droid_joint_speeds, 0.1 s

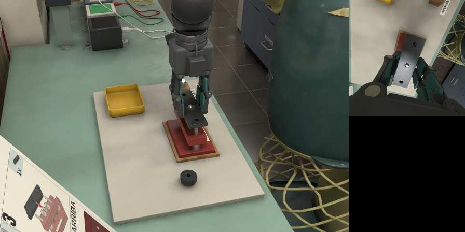R joints 131 -1 81 104 -50 -74 -8, 448 293 114, -1 -1 -100, -97 -23 1, 40. Torso joints 424. Camera 491 1051 623, -1 -81 -58, -100 1 0

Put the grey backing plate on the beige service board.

[-0.02, 0.01, 0.11, -0.27, 0.04, -0.27, -0.14, 0.73, -0.018]
